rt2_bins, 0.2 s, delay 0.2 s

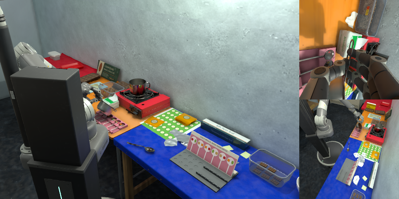R 673 165 121, 59 -48 -65, 59 -30 75, 0, tips 0 -9 175, 30 3 177, 0 9 179, -30 -4 174. Base. Camera -798 -481 917, 87 17 -46, 18 -98 -1

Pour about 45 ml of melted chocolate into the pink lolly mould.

0 128 128 128 128 128 128 255 128 128 128 128 128 128 128 128 128 128 128 128 128 128 128
